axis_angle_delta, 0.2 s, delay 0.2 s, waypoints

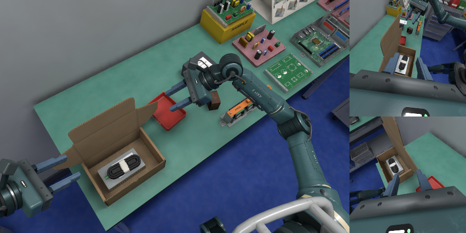R 560 -98 255, 23 75 -62, 96 -29 0, 46. L 483 246 329, 17 -85 -49, -98 -20 -1, 46. Base. Camera 224 169 970, 35 -30 -89, -52 -85 9

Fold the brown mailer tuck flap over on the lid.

right position: 2.3 0.2 -1.6; rotation: 0.01 0.01 1.00 6.4
left position: 5.2 0.6 -2.6; rotation: 0.12 -0.02 -0.99 3.6
base: 0.0 0.0 0.0
